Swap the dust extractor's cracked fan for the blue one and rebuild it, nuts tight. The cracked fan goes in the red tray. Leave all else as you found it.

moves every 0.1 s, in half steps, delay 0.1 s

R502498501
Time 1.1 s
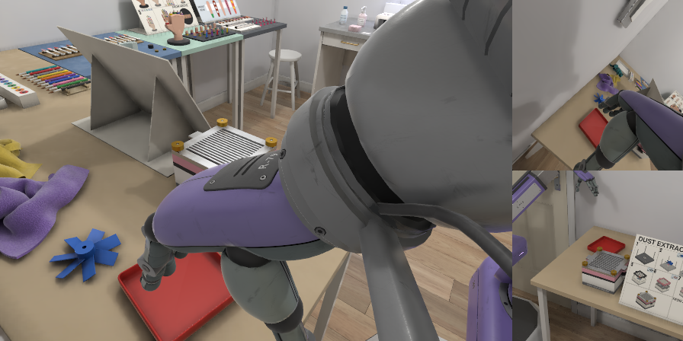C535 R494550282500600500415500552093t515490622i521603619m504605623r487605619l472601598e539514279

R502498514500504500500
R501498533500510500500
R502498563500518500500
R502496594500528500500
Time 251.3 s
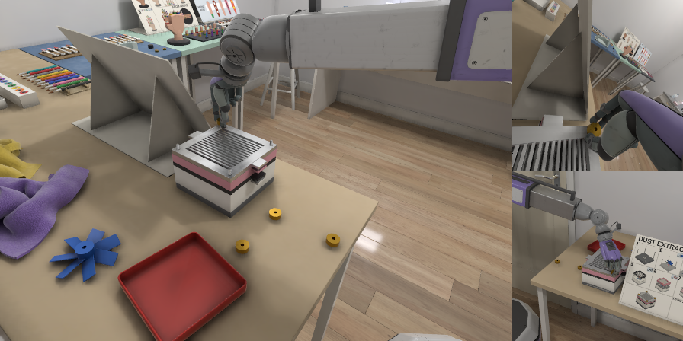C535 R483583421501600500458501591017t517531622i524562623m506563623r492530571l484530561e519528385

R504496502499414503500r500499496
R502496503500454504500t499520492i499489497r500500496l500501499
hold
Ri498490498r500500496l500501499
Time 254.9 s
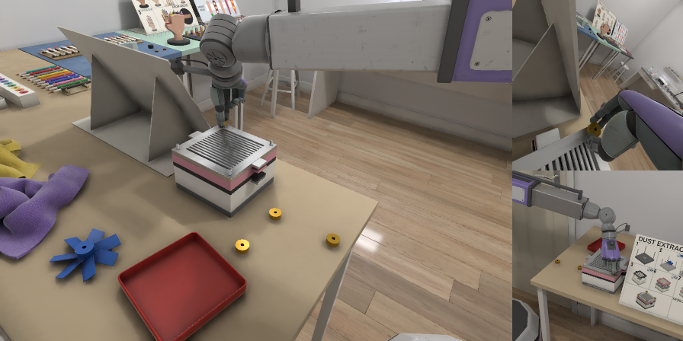C535 R483583421501600500490500599017t515530622i524563622m506563622r492530573l483531564e512529383

R503498501499392503500t501519493i498491498r500499496l501500496
R503496501499396503500t501520492i498490497m500490496r500499496
R501496502500426504500r500499496l500500497
R501496502500466504500t500519493r500500496
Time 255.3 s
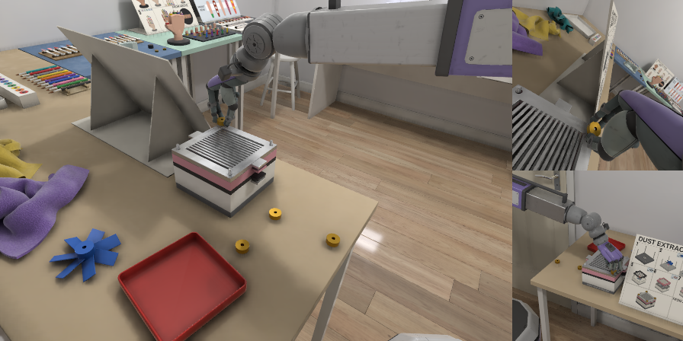C535 R483583421502600500423501564017t516532621i524563623m505563623r492528569l484530559e527528392

hold
hold
R501496502500504500500t500515494i499493498m500493497r500500498
R501494502500512500500t500507498i499497500m500497499r500500499
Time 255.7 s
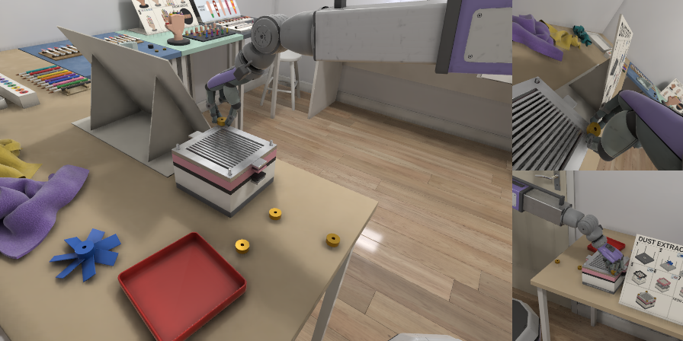C535 R483583421500600500414500551017t516531622i524563622m505562623r492528566l483531557e529528395

R501494502500546500500t500499500i499500500m500501500r500500501
R503496501500582500500i500501500r500500501
R502498499500600500500m500501500
R500498500500604500500t500500499i500501500m500501500
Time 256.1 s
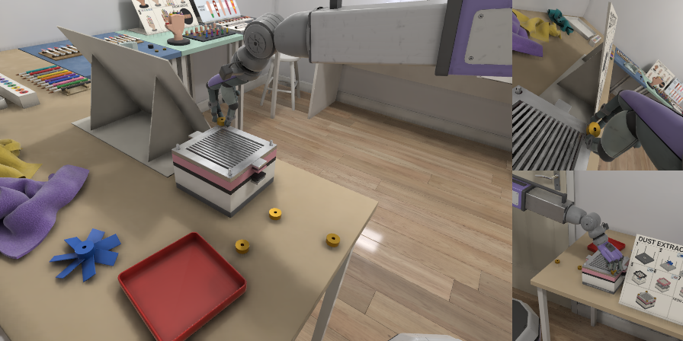C535 R483583421500600499435501576020t516529622i524564623m505564623r492528566l483531557e525528389

R501498502502608499500t500499500i500503500m500502500
R501498502503604498500t501496500i500505500m500505500r500500501l500500502
R500498500503568498500t501496500m500505500r500500503l499500506
R502498499501528497500t500497500m501504500r499502508l499500505
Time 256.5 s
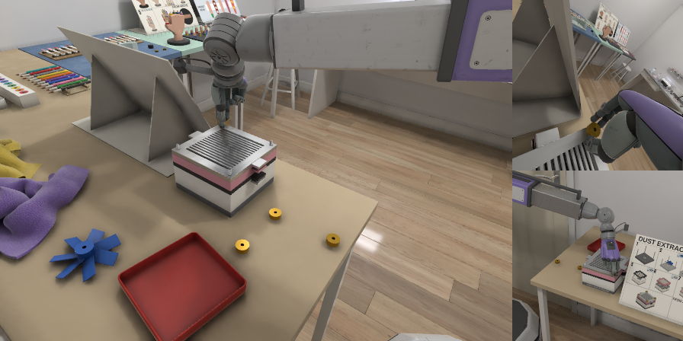C535 R483583421499600499506501600025t515527622i524567623m505566623r492528567l483531558e508528382

Rl499501509
Ri500501500l500501505
Rt499502500i500497500m500499500r500502505l500502507
Rt499505500i500493500m500495500r500501503
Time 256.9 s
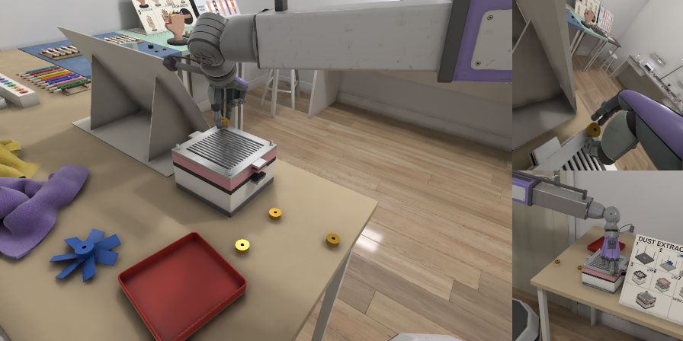C535 R483583421500600500518500598031t516524622i524570623m506570623r492530575l482531566e504528382

Rl500501504
Rt500505500i500493499m500495500
Rt500504500i500497499m500495500
Rt500499500i499499500m500495500
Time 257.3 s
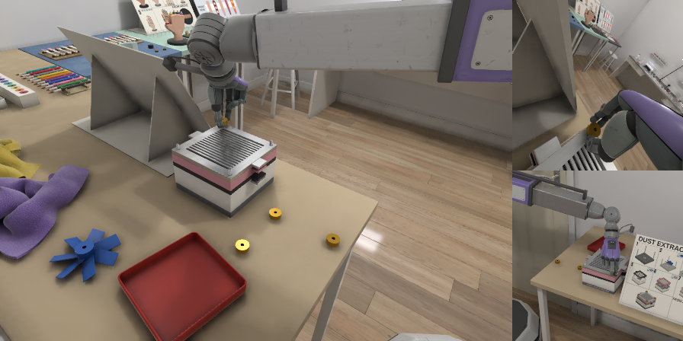C535 R483583421500600500518500598021t515528622i524564623m506565623r492531578l482532570e504529382

Rt500501500m500499500
Rt501509497i499495499m500497498r500500498l500500499
Rt502516495i499492498m500494497r500499496l501499496
Rt502516495i499492498m500493497l502499496
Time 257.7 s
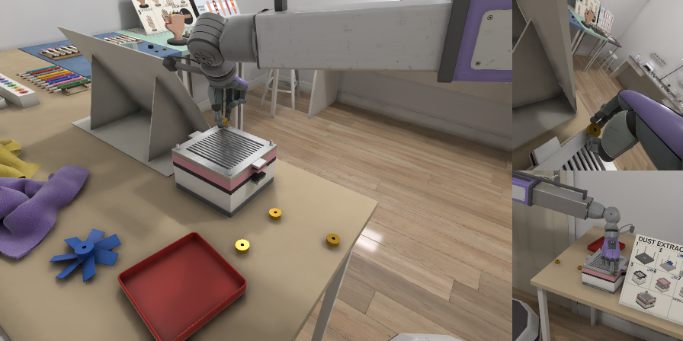C535 R483583421500600500518500598019t515529622i524563623m506563623r492531578l482532570e504528382

R503498501501494502500i499492498r500499496l502499496
R503498501500458500500m499493497r500499496l502500496
R503498501500418500500t502515495i498492498m499492497r500499496l501499496
R503498501498396501500t501517494i498491498r500499496l501499496
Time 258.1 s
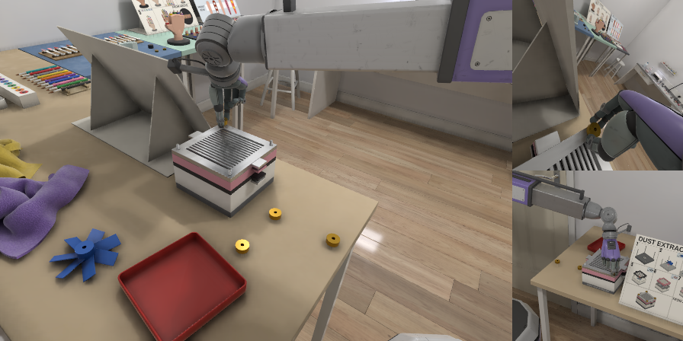C535 R483583421501600500497500600017t515530622i524562623m506563622r492530573l484531564e508529382

R503498501499392503500t501519493i498490498m500492497r500499496l500499496
R503498501499390503500t500520492i498489497m500491496r500499496
R503498501499398503500r500499496
R501496502500430504500t500519493r500499496l500501498
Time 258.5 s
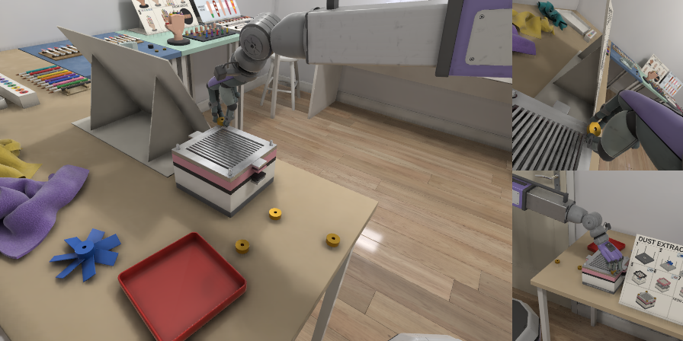C535 R483583421501600500427501568016t516531621i524563623m505562622r492529569l484530559e525528389

hold
hold
R501496502500500500500r500500497
hold
hold
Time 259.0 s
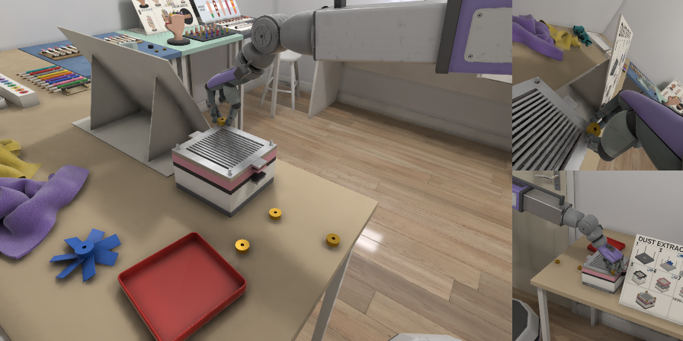C535 R483583421500600500414500551017t516531622i523563623m505562622r492528565l483531557e529528395

R501496502498504501500t499517494i499491498m500493497
R501494502498514501500t499507498i500496499m500497499r500500499
R503496501500546500500t500499500i499500500m500501500r500500501
R503496501502580499500i499501500
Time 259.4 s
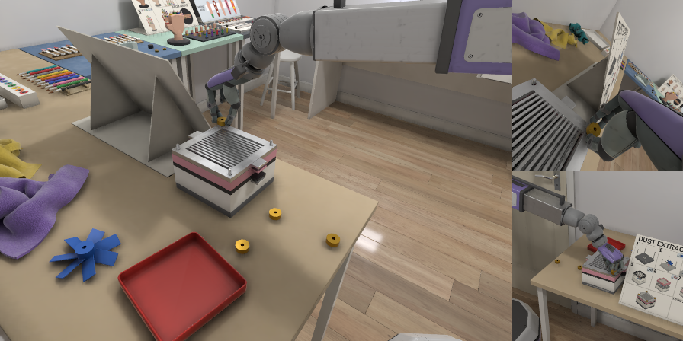C535 R483583421500600499419500558018t515530622i524563623m505563622r492528565l483531557e529528395

R502496499502600499500t501499500i499501500m500501500
R501498502502606499500r500500499
R501498502502608499500t500498500i500501500m500502500r500500499
R500498500502604499500t500496500i500505500m500505500r500500502l500500502
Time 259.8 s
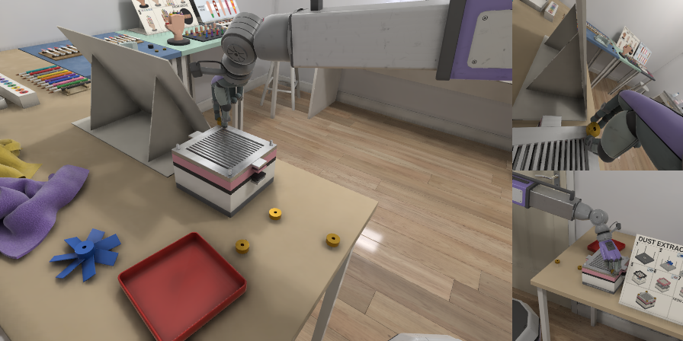C535 R483583421500600499478501597022t516528622i523565623m505564622r492528566l483531557e518528384

R500498500502568499500t500496499m500505500r499501506l499500505
Rt500498500m501504500
Ri500502500m501502500r499503507l500501509
Rr500502506l500501508
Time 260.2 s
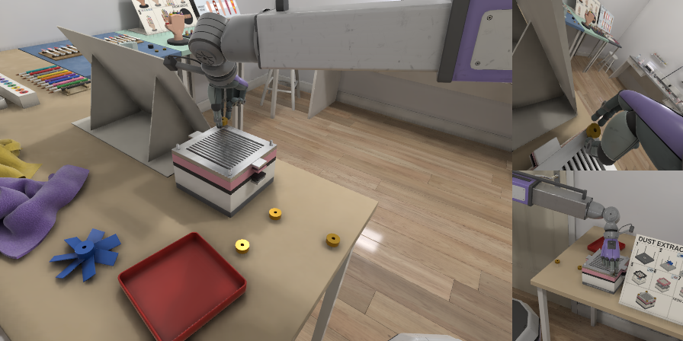C535 R483583421499600500517500599030t515524622i523570623m506569623r492529571l482531562e505528382

Rt500502500i500498500m500499500r500502506l500502508
Rt500505500i500495500m500496500r500501503
Rt500505500i500495500
Rt499505500i500494500m500496500
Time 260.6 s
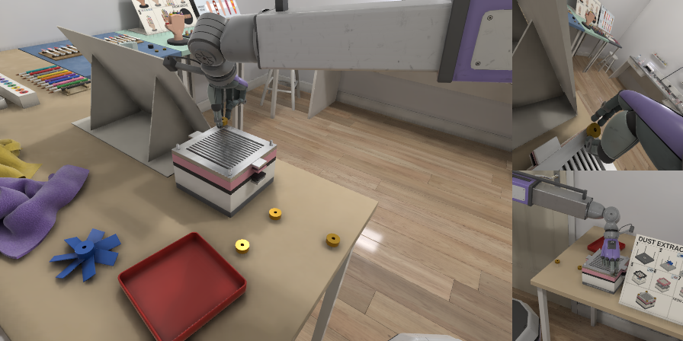C535 R483583421500600500517500599024t516528622i523566623m506567623r491531579l482532570e505528382

Rt499500500i500494499m500496500
R503498501500502500500i500495499m500496500
Ri500499500m500496500
R502498499500500500500i500501500m500495500
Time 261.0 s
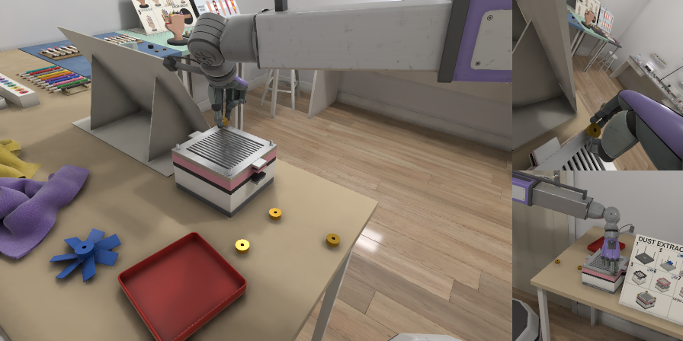C535 R483583421500600500518500598021t515527622i524563623m506563623r491532579l482532570e504529382

Rt501509498i499498500m500498499r500500498l500499500
Rt501515495i499494498m500495497r500499496l501499496
R502498499500494500500t501511497i499495499m500496498
R503498501500460500500t501511497i499495499m500494498r500499496l502499496
R503498501498418501500t501512496i499493498m500493497r500499496l502500496
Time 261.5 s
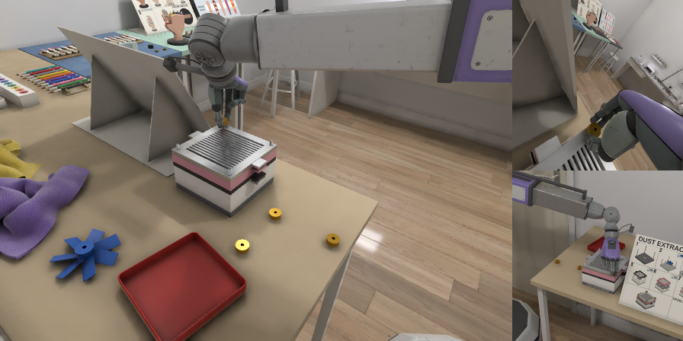C535 R483583421501600500506500600019t515530622i523563623m506563623r492531575l483531566e507529382

R503498501498396501500t501515495i499492498m499492497r500499496l501500496
R503498501499390503500t501517494i499491498m499492496r500499496l501499496
R502498499499392503500t501519493m499491496r500499496l500499496
R503498501499396503500t501519493i498490497r500499496l500500496
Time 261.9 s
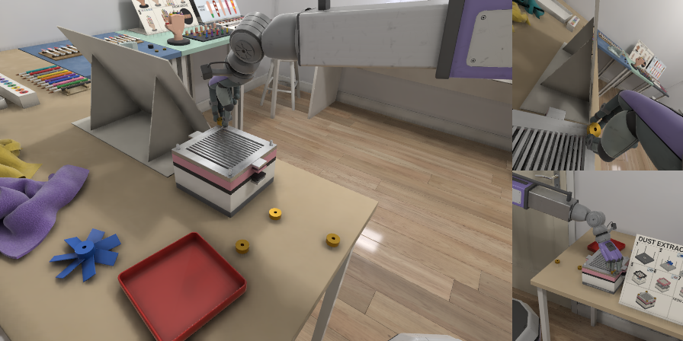C535 R483583421501600499434501575017t516531621i524563623m505562622r492529571l484530561e525528389

R503496501500430504500r500499496
R501496502500470504500t500518493r500499496l500501498
R501496502r500500496
Rt499516494i499491498m501492497r500500496l501500499
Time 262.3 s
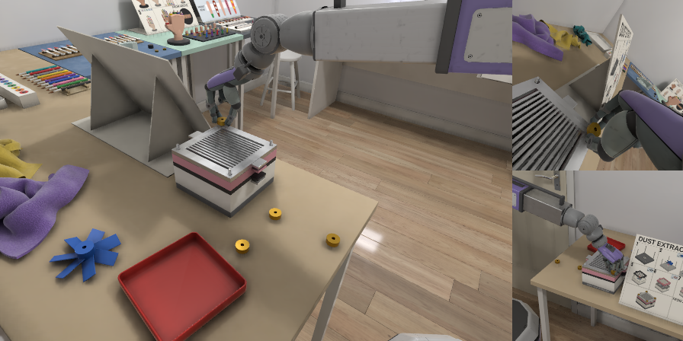C535 R483583421500600500414500551017t516531621i523563622m505562622r492528567l483531558e529528395

Rt499515495i499492498m500493497
R503496501500502500500t499506498i500497499m500497499r500499500l500500501
R503494501500508500500t500500499i499500500m499500500r500500502
R503494501500540500500t500499500i499500500m500501500l500500501
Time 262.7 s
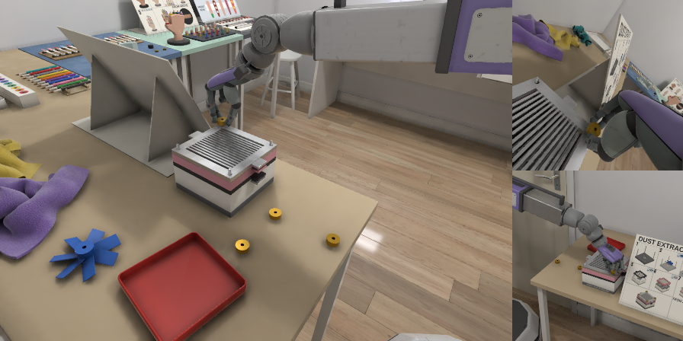C535 R483583421500600500415500552018t516530621i524563623m505562622r492528566l483531557e529528395

R503496501500576500500i499500500
R502498499500598500500t500499500i500500499m500501500
R500498500502606499500t501498500i500502500m500502500
R500498500502608499500t501496500i500504500m500504500
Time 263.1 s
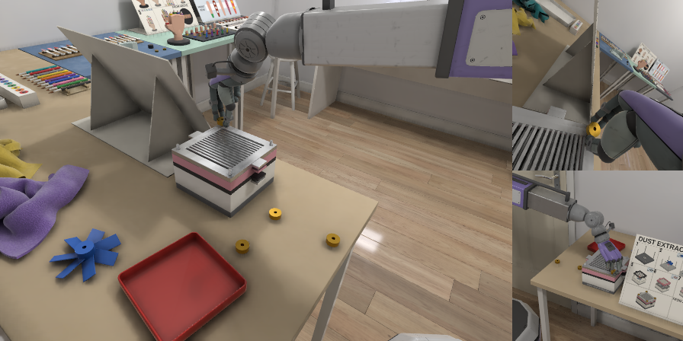C535 R483583421500600499455501589022t516528622i523565623m505564623r492528567l483531557e523528387

R500498500502606499500t500497500
R502498499502576499500m500504500r500500503l500500502
R503498501502534496500t499500500i500502500m501503500r500500505l499500508
R503498501501508497500t499500500r499502508l499501507
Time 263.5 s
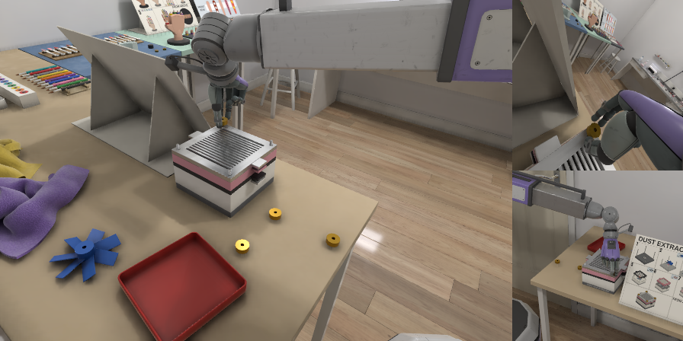C535 R483583421499600500516500599029t516525622i523569623m505569622r492528569l483531559e506528382

Rr499503507l499501507
Rr499503506l500501507
Rt499504500i500497500m500497500l500501506
Rm500496500
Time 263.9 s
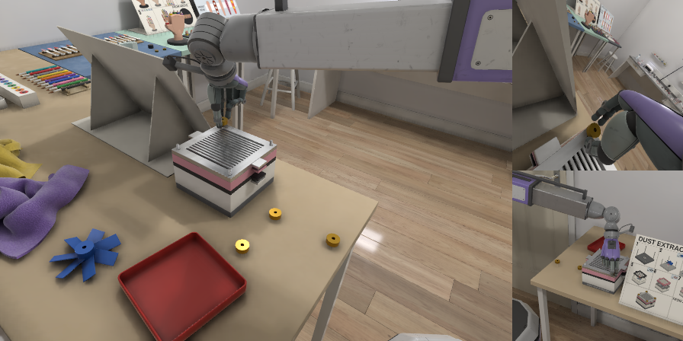C535 R483583421500600500517500598030t516525622i523570623m506570622r491531577l482532568e504528382

Rt500504500i501496500
Rt500499500i500496500m500496500
Ri500496500m500496500
Ri500496500m500496500
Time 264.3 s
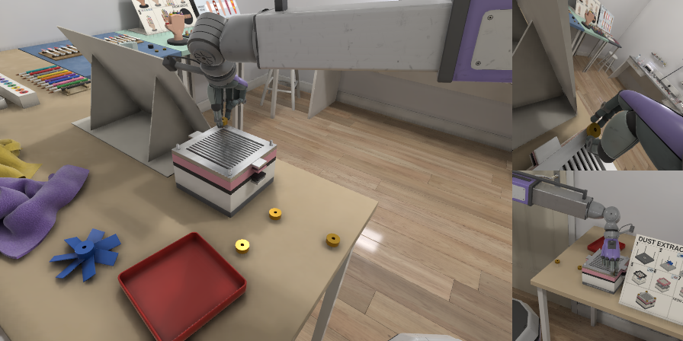C535 R483583421500600500517500598023t515527622i524565623m506565622r491532579l482532570e504528382

Ri500496499m500496500
Ri500496499m500501500
Rt500502500i500499500m500499500
Rt501510497i499496499m500496498r500499497l501500499
Rt502516496i499493499m500492497r501499496l501499496
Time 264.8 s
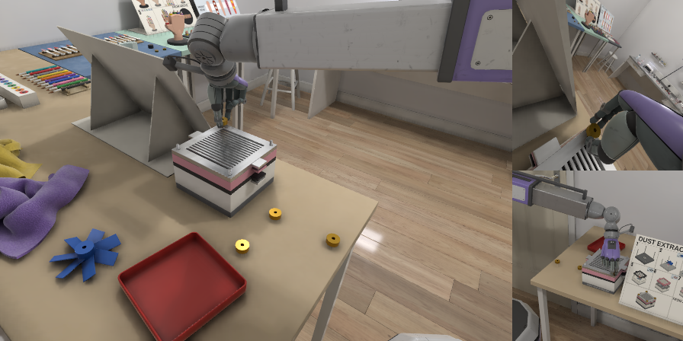C535 R483583421500600500517500598022t515526622i524562623m506564623r491532579l482532570e504528382

Rt501514496l502499496
R503498501500468500500i499493498r500499496l502499496
R503500501500424500500i499492498m500492497r500499496l501499496
R503498498498398501500t501514496r500499496l501499496
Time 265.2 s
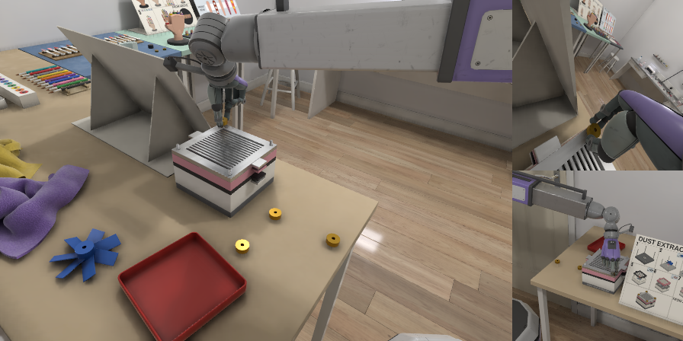C535 R483583421500600500509500600018t515529621i524561623m506562622r492531575l483531566e507528382

R503498498498390501500t501516495i498492498m499491497r500499496l501499496
R504498500499390503500t501518494i498490497m499490496r500499496l501500496
R504498500499394503500t501518493i498489497m499489495r500499496
R504498502500420504500r500499496l500500498
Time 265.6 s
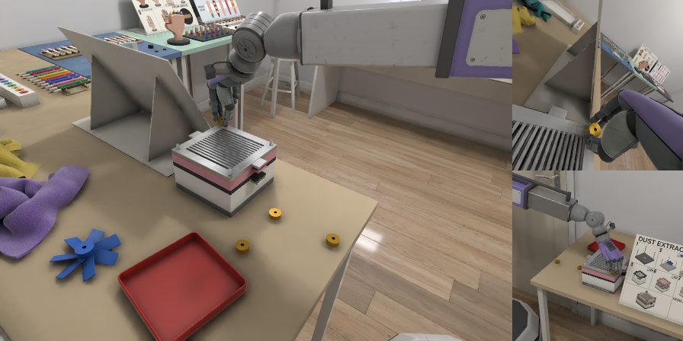C535 R483583421501600499438501578017t516530621i524562623m506563623r492530571l484530561e524528389

R504498502500462504500r500499496l500500498
Rt500518494r500500496
hold
Rt499517494m500490496r500500497l500501500
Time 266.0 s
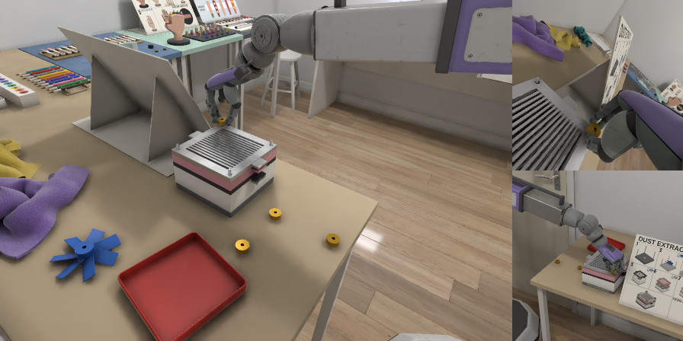C535 R483583421500600500414500551017t517530621i524561623m506562622r492529566l484530557e529528395

R503496501500504500500t499508498i499495499m500495499r500500499
R503496501500508500500t500500499i500501500m499500500r500500501l500500501
R503496501499532498500t500499500m499500500
R503498501499568498500i500501500m500501499
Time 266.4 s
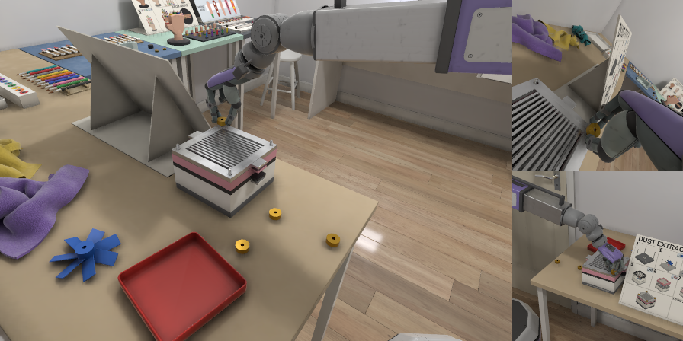C535 R483582421500600500415500553019t516529622i524562623m506563623r492529566l483531557e529528395

R503498501500594500500t500499500
R502498499502604499500i500501500m500501500
R500498500502606499500t500496500i500506500m500504500
R500498500502608499500i500506499
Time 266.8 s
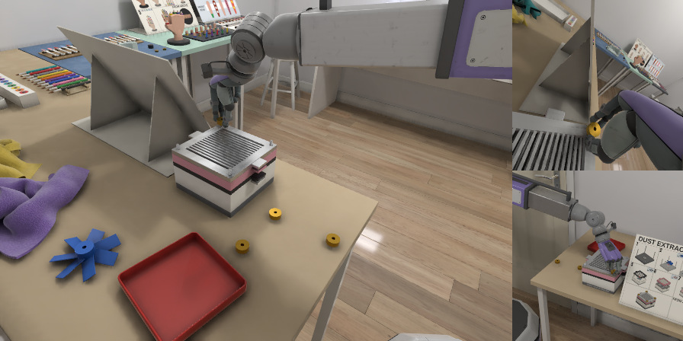C535 R483583421500600499469501595022t516527621i525565623m506565623r492529567l483531557e515528384

R500498500502586499500i500503499
R500498500503542498500t500499500i499502500m500503500r500500503l500499504
R502498499501512497500t499500500r500500505l499501509
Rr500500505l499501507
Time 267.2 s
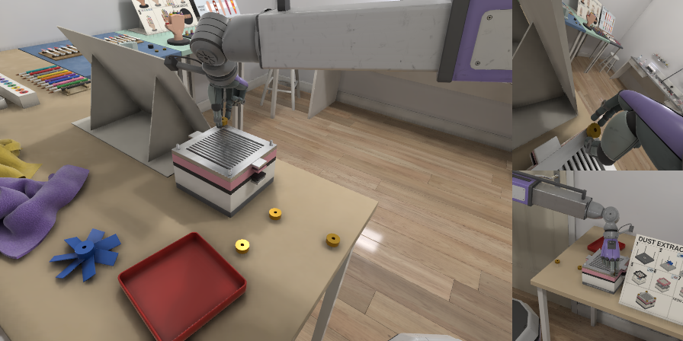C535 R483583421499600500517500599030t516524621i524569622m506569623r492529568l483530558e505528382

hold
Rt499503501i500497500m500497500r499503506l500502507
Rt500504501i500494500m500496500
Rt500504500i500494500m500496500l500501505
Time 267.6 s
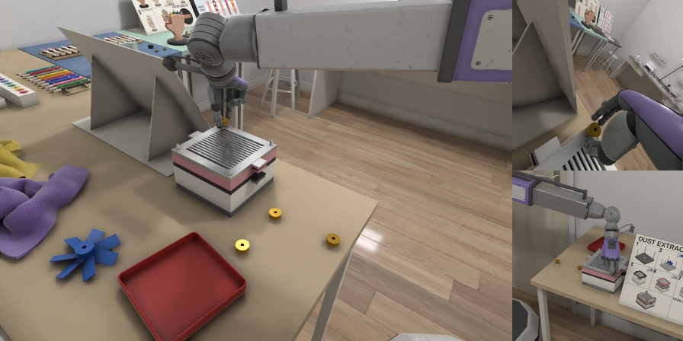C535 R483583421500600500518500598030t515525622i524570623m506570623r492529574l482531566e504528382

R503498501t500505500i500494499m501496500
Rt500505500i500494499m501496500
Rt500499500i500499500m500496500
Rt500504499i499499500m500499500
Rt501512496i499495499m499495498r500499496l501500498
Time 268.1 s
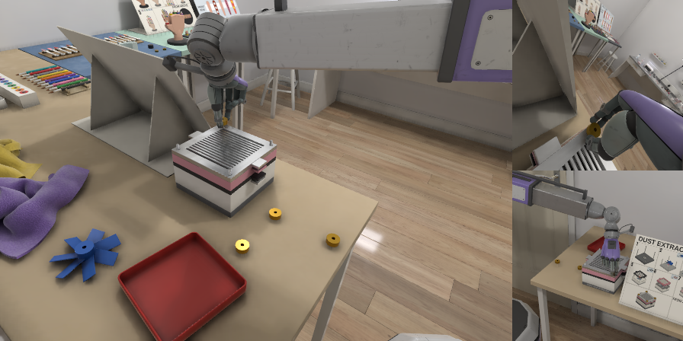C535 R483583421500600500518500598021t515528622i524563623m506564623r491532579l482532570e504528382

Rt501517494i499493498m500494497l502499496
Rt501515495i499493498r500499496
R503498501500476500500t501515495i499492498m500493497r500499496l502499496
R503498501500432500500r500499496l501499496
R503498501498402501500r500499496l501499496
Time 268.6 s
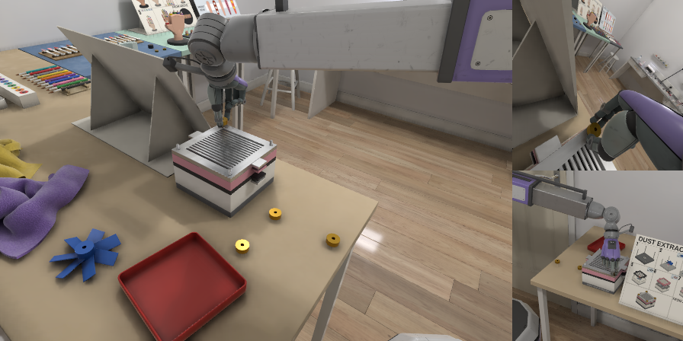C535 R483583421501600500511500599018t515530622i524562623m506564622r491531575l483531566e506528382

R503498501499392503500t502517494i498492498m500492497r500499496l501499496
R503498501499392503500t502519493i498491498m500491497r500499496l501500497
R503498501499392503500t502521492i498490497m499490496r500499496l501500497
R504494502500414504500i498489497r500499496
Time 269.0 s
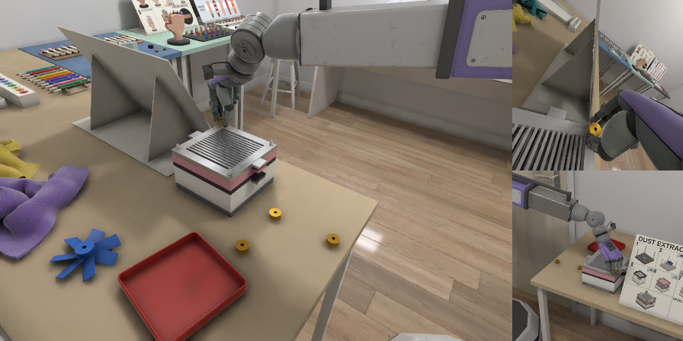C535 R483583421501600499440501580017t516531622i524562623m506564622r492529570l484530561e523528388

R502490503500456504500r500499496l500501498
R501484502t500520492r500500496
R501476502
R501470502
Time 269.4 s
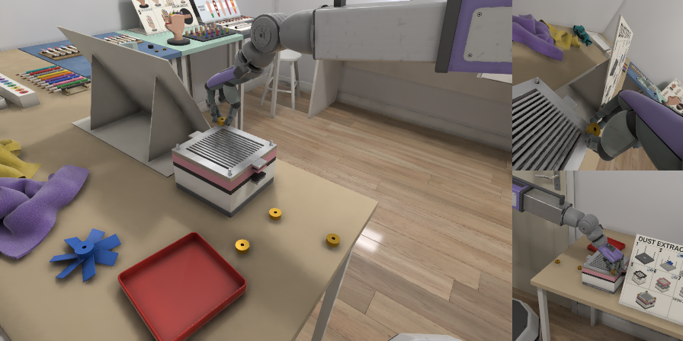C535 R483582421500600500414500551017t517531622i524562623m505563622r492528567l483531558e529528395

R503470501t499521492m501492497r500500497
R502486499t501508497m500497499l501500500
Ri500496499m500498500
R502496499500498500500t499489506i501507502m501505504r499503513l499502514
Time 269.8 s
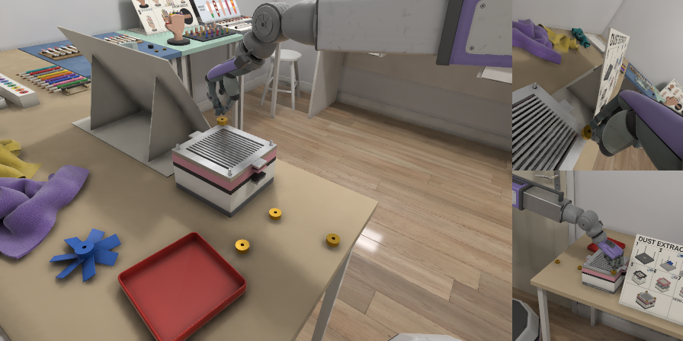C535 R483578421500600500414500552000t516546616i522555621m506555619r492529565l483531557e530524395

Rt499493505i501504501m501503504
R503498501500500500500t499496505i501501501m501501503l499502512
Rt500502502m500497501
Rt500505500i500499500m500495500
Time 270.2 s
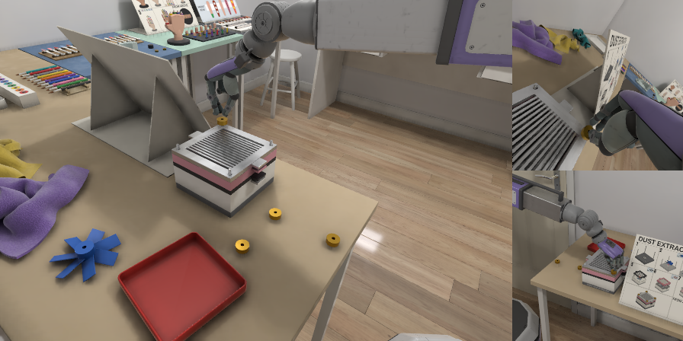C535 R483578421500600500414500551004t515539622i524559622m507557623r491531578l482532569e530524396

Ri500498500m500495500
Rt500495499i500501500m500504499
Rt500491500i500504501m500508500
Rt500488500i500508501m500512500
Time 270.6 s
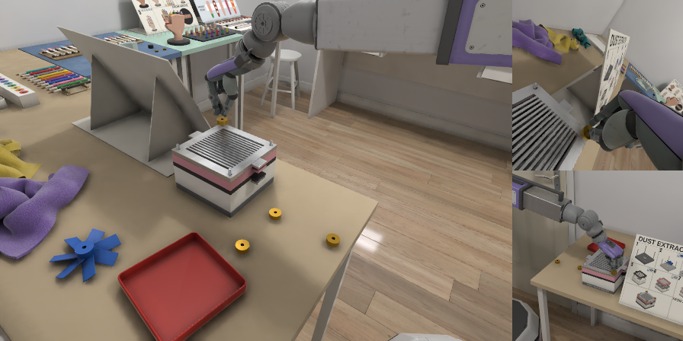C535 R483578421500600500414500551001t515541622i524557622m507555623r491532579l482532570e530524396

Rt500488500i500510501m500512500
Rt500488500i500511500m500511500
Rt500490500i500509500m500509500
hold
